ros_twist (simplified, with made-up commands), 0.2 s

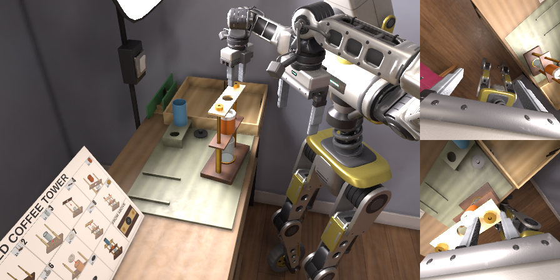R 255 -290 1120, 0 0 -100, -92 -39 0, 42. L 312 138 1247, 0 0 -100, 0 -100 0, 110. Base. Camera 727 667 1664, -29 -74 -60, -93 37 -1

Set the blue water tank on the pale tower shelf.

right_twist: {linear: {x: -0.002, y: -0.001, z: 0.053}, angular: {x: 0.00, y: 0.00, z: 0.00}}
right_gripper: {position: 0.042}
left_twist: {linear: {x: 0.000, y: 0.000, z: 0.000}, angular: {x: 0.00, y: 0.00, z: 0.00}}
left_gripper: {position: 0.110}
cmd_vel: {linear: {x: 0.000, y: 0.000}, angular: {z: 0.00}}
